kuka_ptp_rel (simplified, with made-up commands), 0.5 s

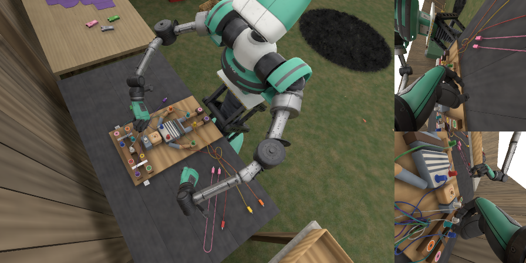R joints 66 41 -72 86 96 -40 -89, 591 -66 88, 61 15 -78, -24 97 1, 9, tips 22 31 125, 21 63 126, 5 45 116, -9 33 67, -20 34 60. L joints 81 40 -92 50 128 -97 -159, 520 256 66, 17 -41 -90, 92 39 0, 9, tips 21 -30 124, 21 -63 125, 5 -44 116, -9 -33 67, -20 -34 60. Torso joints 281. Base. Camera 671 409 928, -34 -33 -88, -83 55 12

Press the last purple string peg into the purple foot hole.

R: PTP_REL {A1 8.46, A2 1.18, A3 -3.23, A4 -4.95, A5 14.50, A6 -35.69, A7 9.44}
R: GRIP(8.7)
L: GRIP(9.3)
